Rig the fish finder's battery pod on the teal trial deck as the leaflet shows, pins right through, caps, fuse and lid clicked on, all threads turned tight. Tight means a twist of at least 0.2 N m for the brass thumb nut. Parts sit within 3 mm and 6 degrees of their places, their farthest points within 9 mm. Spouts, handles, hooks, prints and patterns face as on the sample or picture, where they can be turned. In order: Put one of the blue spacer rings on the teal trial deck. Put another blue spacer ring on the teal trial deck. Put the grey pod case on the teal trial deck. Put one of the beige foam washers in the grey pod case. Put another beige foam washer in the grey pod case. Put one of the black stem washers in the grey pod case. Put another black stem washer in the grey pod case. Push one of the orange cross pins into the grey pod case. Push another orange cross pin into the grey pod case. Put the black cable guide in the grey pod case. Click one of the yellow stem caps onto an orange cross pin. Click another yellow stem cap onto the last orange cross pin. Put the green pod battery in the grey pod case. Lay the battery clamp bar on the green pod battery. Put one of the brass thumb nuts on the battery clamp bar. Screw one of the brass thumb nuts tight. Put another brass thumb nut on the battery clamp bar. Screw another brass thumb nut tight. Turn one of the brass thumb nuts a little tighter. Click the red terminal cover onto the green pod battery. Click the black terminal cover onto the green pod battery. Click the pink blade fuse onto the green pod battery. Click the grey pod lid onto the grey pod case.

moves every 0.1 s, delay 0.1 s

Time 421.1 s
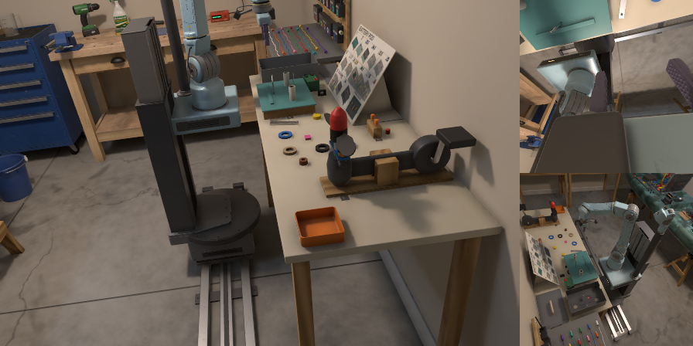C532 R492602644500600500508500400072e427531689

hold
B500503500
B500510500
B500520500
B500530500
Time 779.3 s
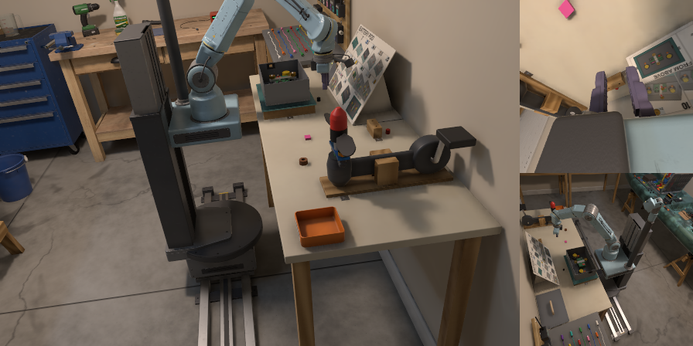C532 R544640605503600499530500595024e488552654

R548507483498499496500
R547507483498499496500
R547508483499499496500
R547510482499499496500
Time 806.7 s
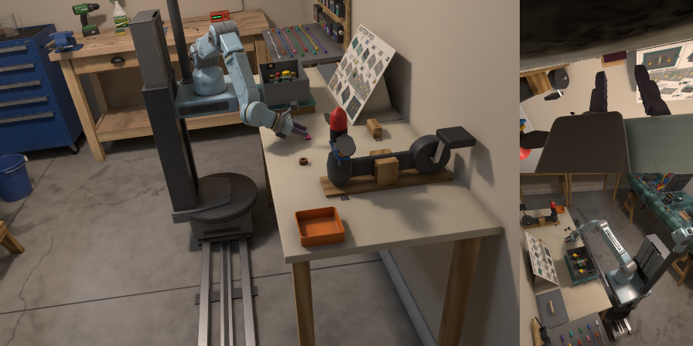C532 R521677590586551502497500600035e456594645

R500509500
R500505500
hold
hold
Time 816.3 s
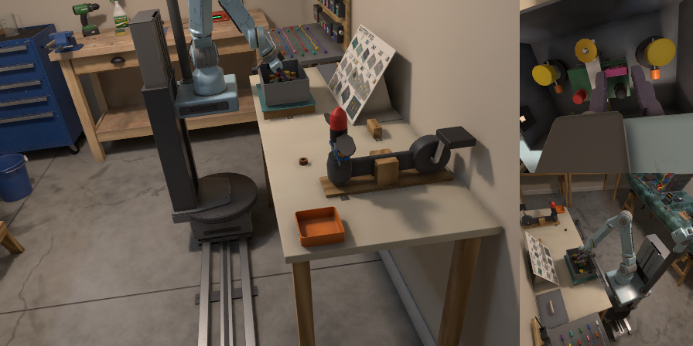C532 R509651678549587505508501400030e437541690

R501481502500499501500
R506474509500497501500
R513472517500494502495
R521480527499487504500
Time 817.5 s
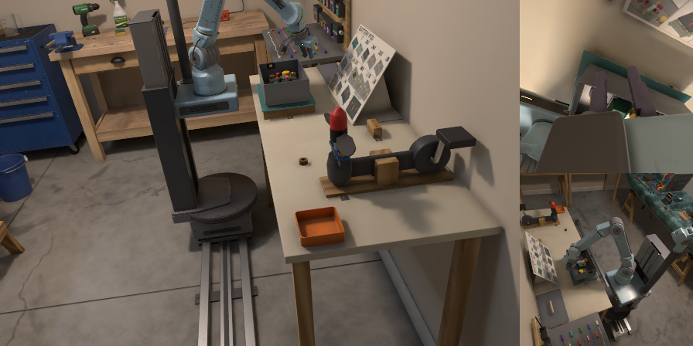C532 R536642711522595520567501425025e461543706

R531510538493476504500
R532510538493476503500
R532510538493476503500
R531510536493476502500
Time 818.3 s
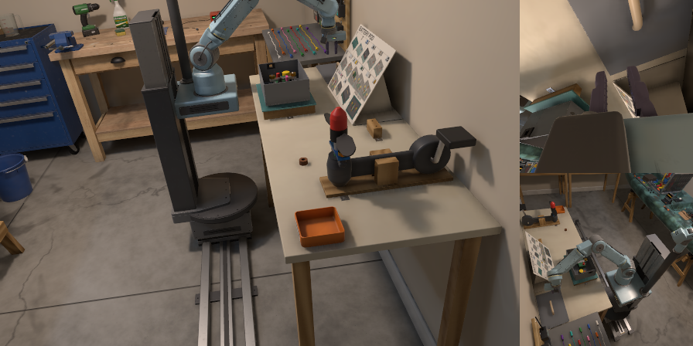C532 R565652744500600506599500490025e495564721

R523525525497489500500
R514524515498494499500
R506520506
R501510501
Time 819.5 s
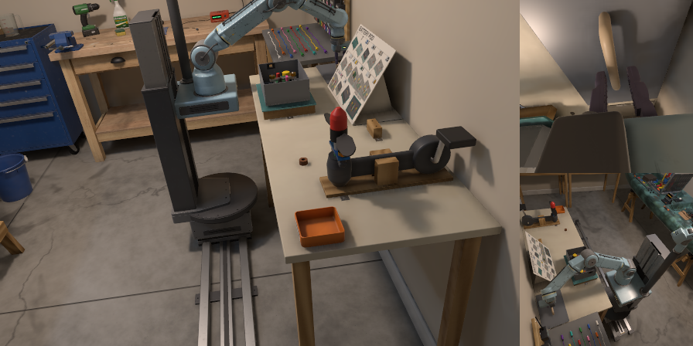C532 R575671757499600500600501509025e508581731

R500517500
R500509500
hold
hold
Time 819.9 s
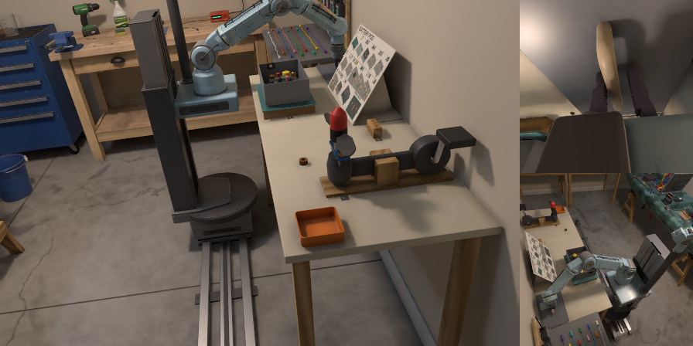C532 R575678757499600500600501509025e510585732

R499499500500500500474
hold
R500500500
hold
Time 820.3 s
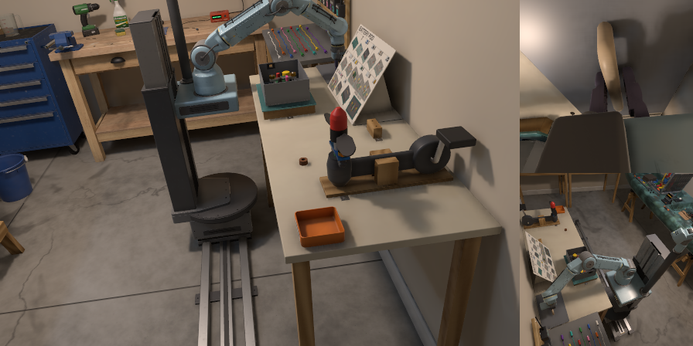C532 R575678757499600500600501509015e510585732

hold
hold
hold
hold
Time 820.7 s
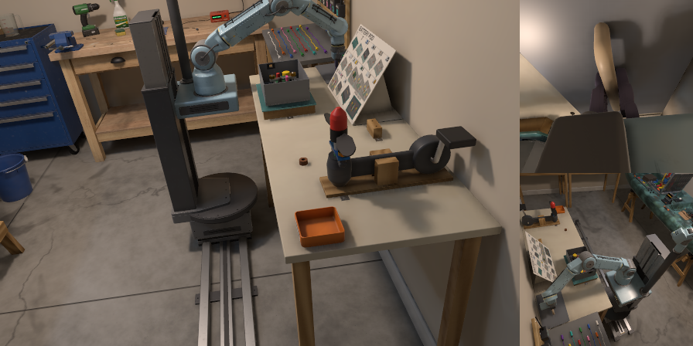C532 R575678757499600500600501509013e510585732

R500490500
R500479500
R500466501
R500456501
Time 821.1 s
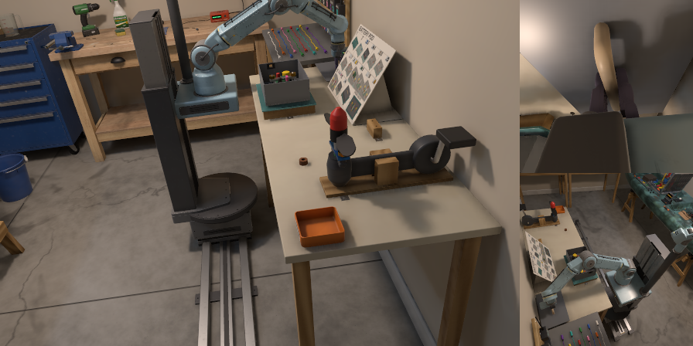C532 R575672757499600500600501509013e508581732

R500449501
R500448501
R500447501
R499446501
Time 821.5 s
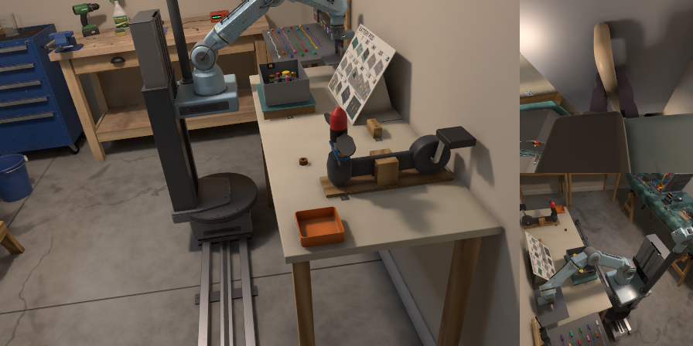C532 R575653757499600500600501509013e503573732

R497447500
R492450500
R483462499
R473476497e475474490
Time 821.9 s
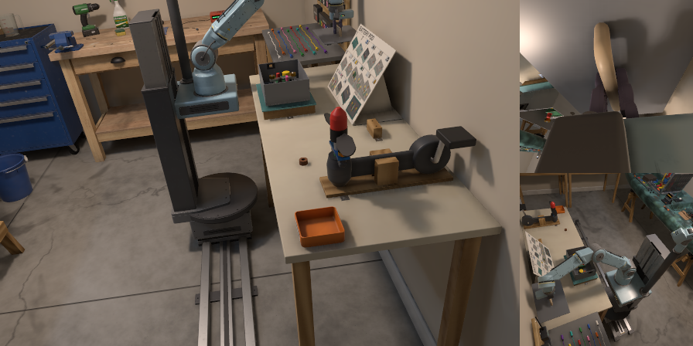C532 R574630758499600500600501509013e497565733

R462490493
R454499488
R452502483
R453503477
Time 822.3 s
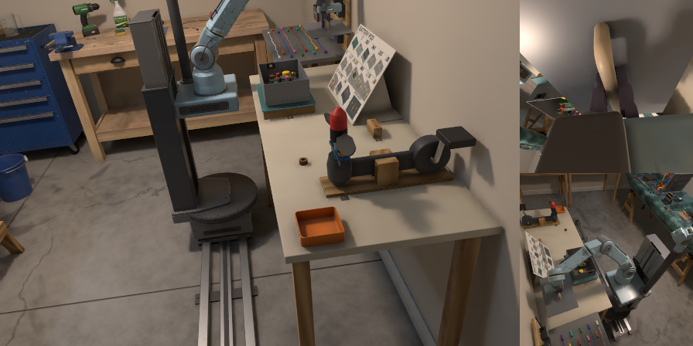C532 R558624755499600500600501509013e483552729

R456503472
R459502468
R462502463
R465502461
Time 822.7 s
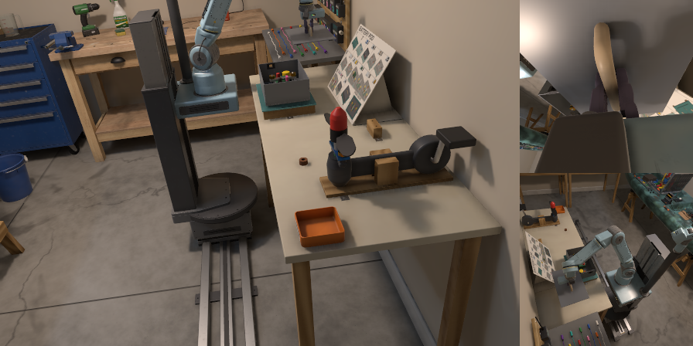C532 R538626743499600500600501509013e465542724

R469502458
R471502456
R473502454
R475502453
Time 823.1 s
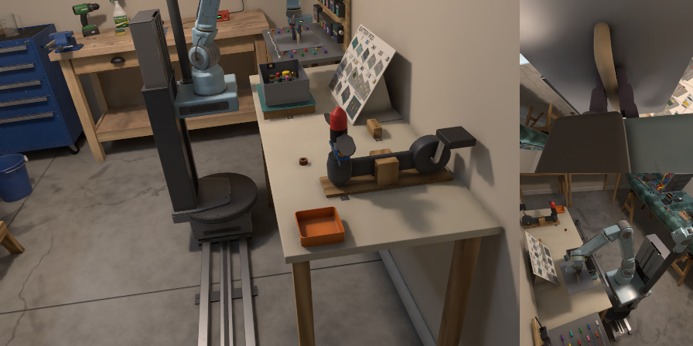C532 R523627725499600500600501509013e452536721

R477502452
R479503451
R481505452
R483508451
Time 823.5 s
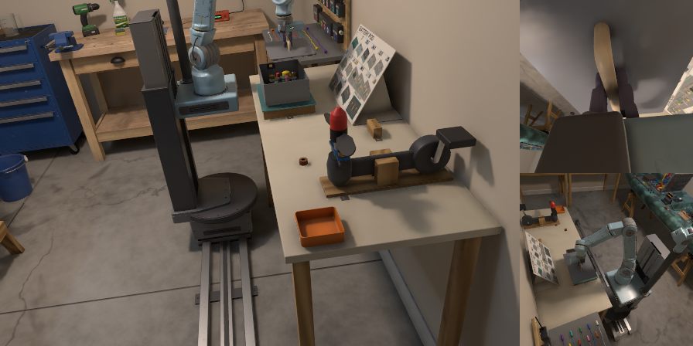C532 R512628704499600500600501509013e444534719

R485512455
R488516461
R492518475
R497517490
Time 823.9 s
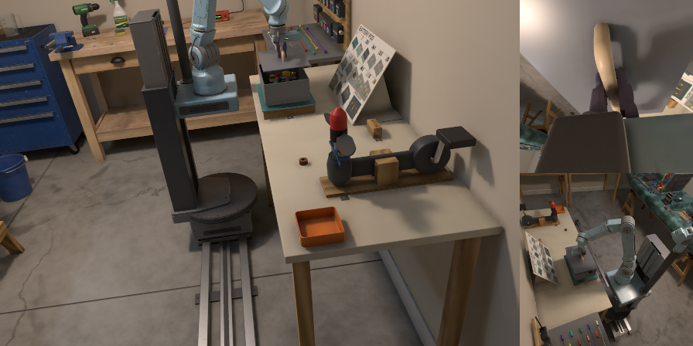C532 R504635683499600501600501509013e445536711

R500510498
hold
hold
hold
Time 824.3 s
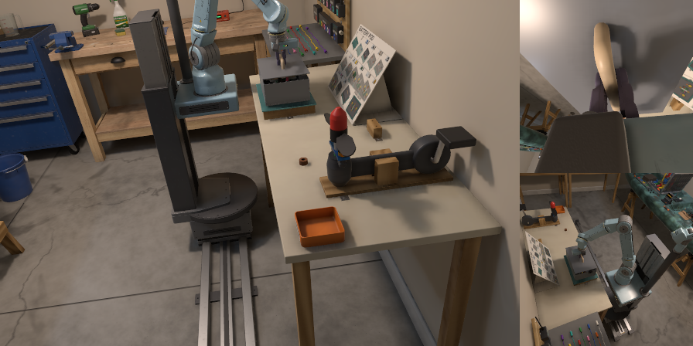C532 R504638682499600500600501509013e446537709

R498504501501501501500
R497509502502501502500
R498510501
R500507500
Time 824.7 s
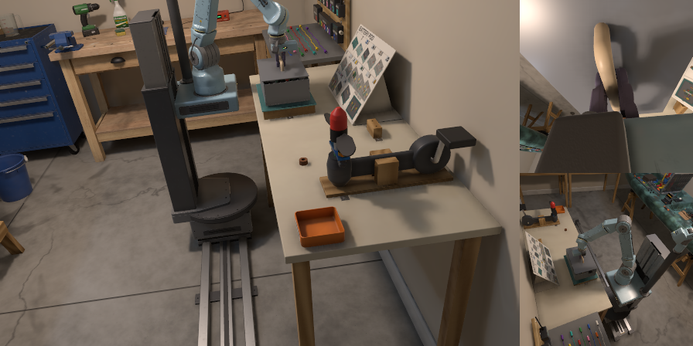C532 R503641682497600502600503508013e447537708

R502503499
R503501498
R503501497
R503501498500500499500
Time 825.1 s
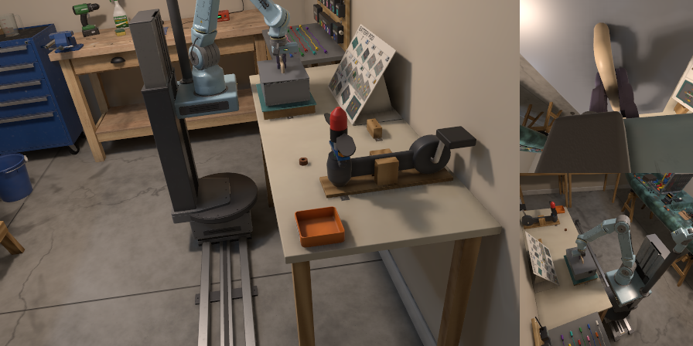C532 R504643682497600502600503508013e449538707

R503501497
R503500497
R503501497499500499500
R502502498499500498500
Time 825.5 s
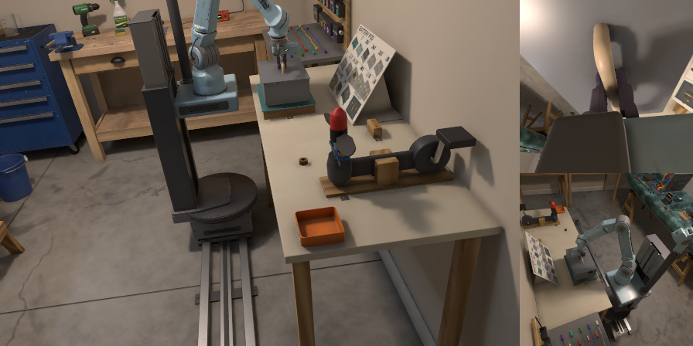C532 R504643682498600502600502508012e449538706

R501502499
R500501500
R500501500499501500500
hold
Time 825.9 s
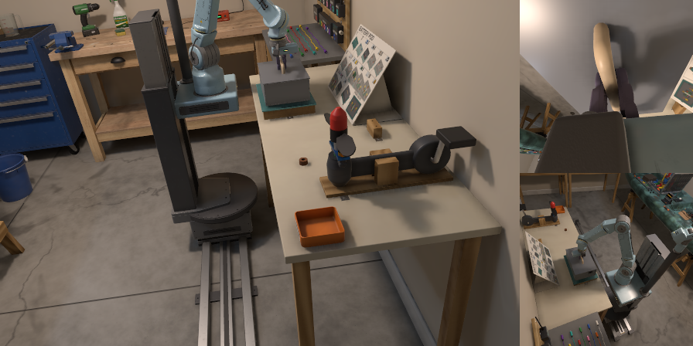C532 R504643682500600501600500508013e449538707

R500500500
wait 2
R500502500
R500505500
R500508500
R500511500
R500515500
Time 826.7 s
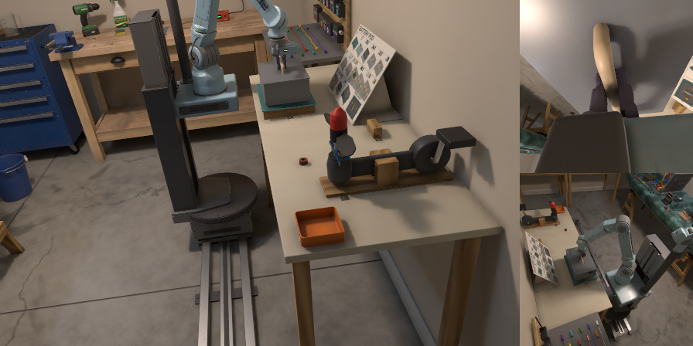C532 R504643682500600501600500508013e449538707

R500518500
R500518500
hold
hold
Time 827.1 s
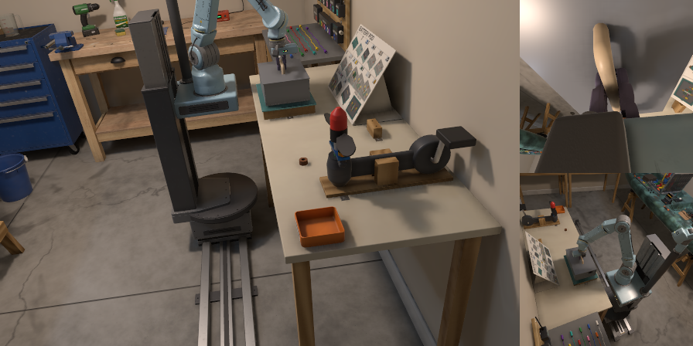C532 R504644682501600500600499508013e449538707

R500511500
R500506501
R500501500
R501497500
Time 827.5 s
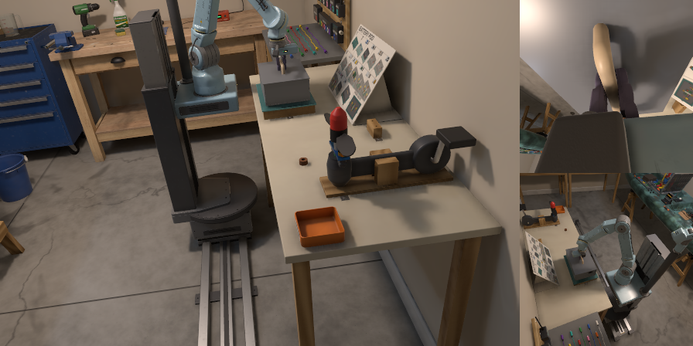C532 R504644682500600500600500508013e449538707

hold
R501496500
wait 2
R501497500500500500511
hold
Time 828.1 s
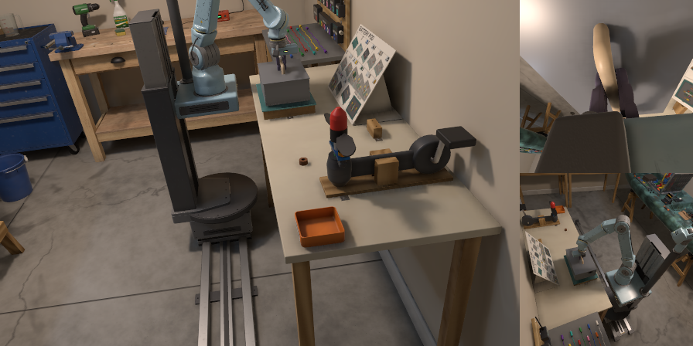C532 R504644682499600500600501508013e449538707

hold
hold
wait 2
R500499500
R500498500
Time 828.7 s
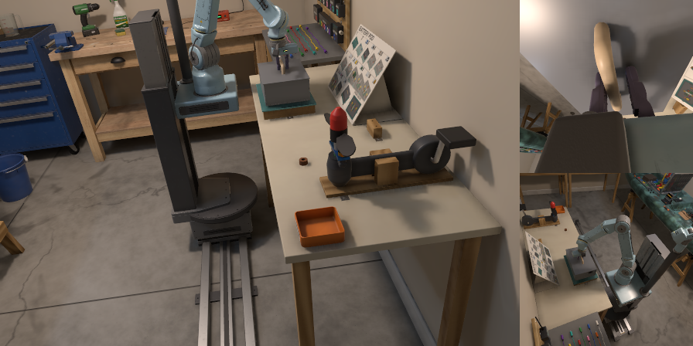C532 R504644682499600500600501508024e449538707

R499491500
R499483500
R500475500
R500470500
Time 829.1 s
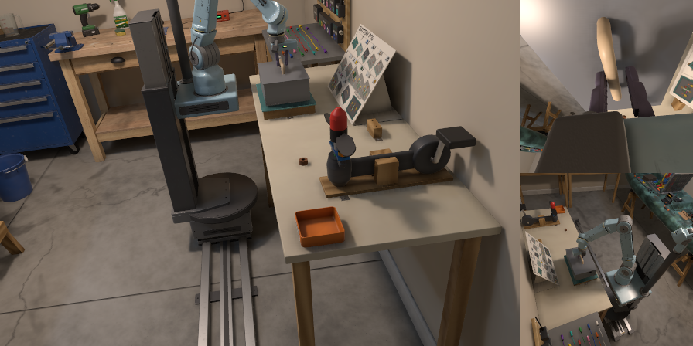C532 R504638682500600500600500508024e446537709

R496466500
R490466499
R482469498
R477473498
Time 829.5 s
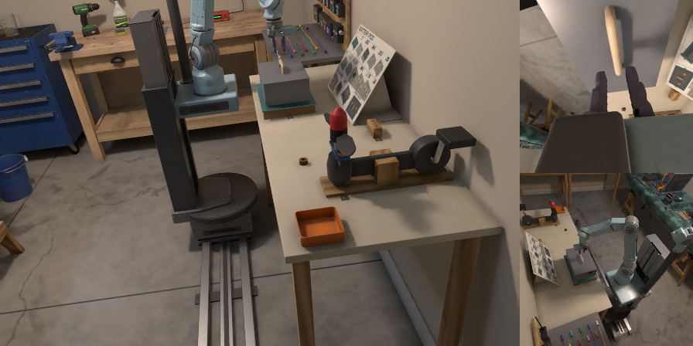C532 R501624681500600500600500508024e439534716

R479481498
R485489498
R492495499
hold
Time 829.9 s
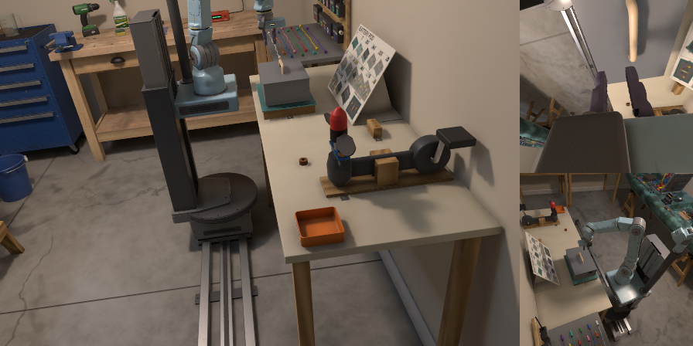C532 R493616681500600500600500508024e432532723

R501500500
hold
hold
hold
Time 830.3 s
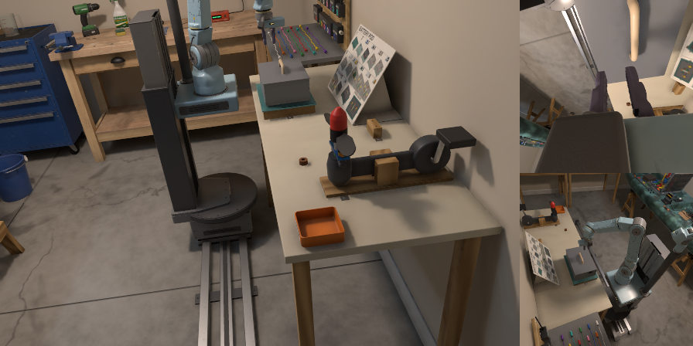C532 R493616681500600500600500508024e431532723

hold
hold
hold
hold
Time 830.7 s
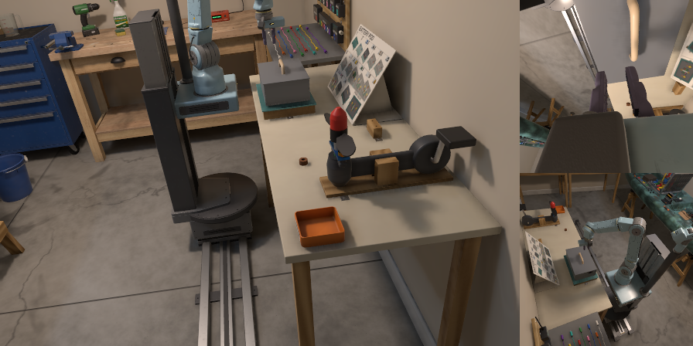C532 R493616681499600500600500508024e431532723

hold
hold
hold
hold
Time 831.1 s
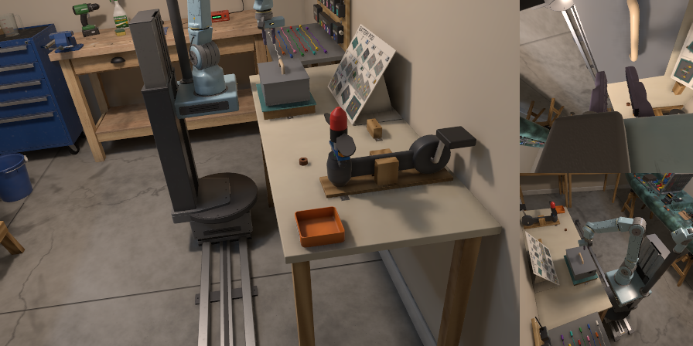C532 R493616681499600500600500508024e431532723

done
